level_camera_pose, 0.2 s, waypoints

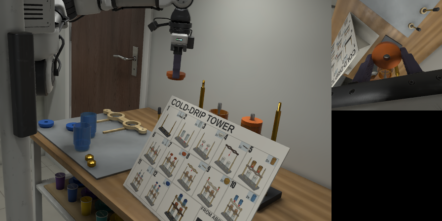R 51 228 1124, 0 100 0, 3 0 100, 57. Base. Camera 548, 2 30 95, 100 -8 0
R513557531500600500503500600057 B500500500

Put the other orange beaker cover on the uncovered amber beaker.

R537553523500600500503500600047
